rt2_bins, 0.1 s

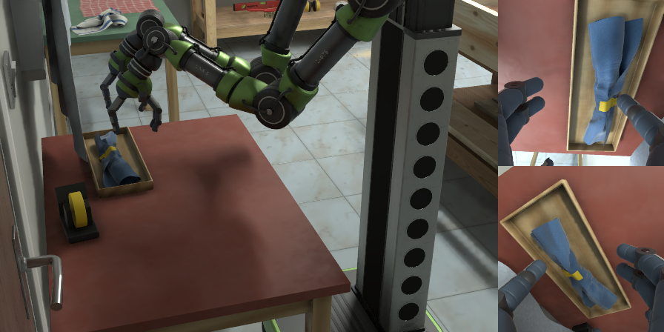R 585 -310 890, 9 12 -99, -94 33 -5, 77, tips 0 -47 146, 12 46 146, -12 46 146. L 575 -157 889, 5 -5 -100, 100 7 5, 80, tips 0 49 146, 12 -48 147, -12 -48 147. Base. Camera 704 1566 1650, -22 -86 -46, -97 25 -1

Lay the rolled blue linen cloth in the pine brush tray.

1 128 128 128 128 128 128 100 128 128 128 128 128 128 128 128 128 128 128 128 128 128 128 93 128 128 128 128 128 128 128 128 128 128 128 128
